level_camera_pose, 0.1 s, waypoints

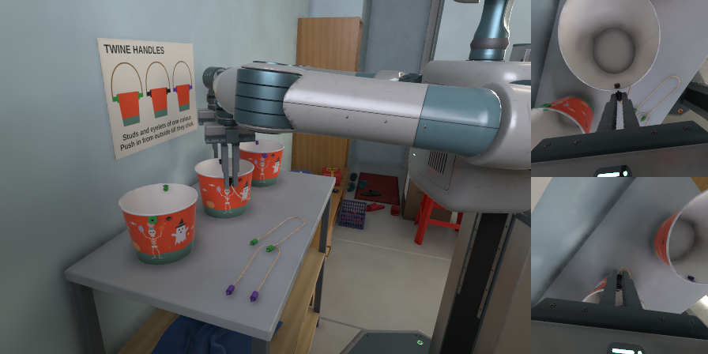R -151 333 1059, 0 100 0, 97 0 25, 12. L -91 334 835, 0 100 0, 97 0 25, 12. Base. Camera 470, 1 35 94, 100 -2 0
R462583515500600500597500525012 L477583459500600500597500525012 B500500500

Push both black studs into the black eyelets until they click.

R463583513500600500597500526000 L477584461501600500597499526000
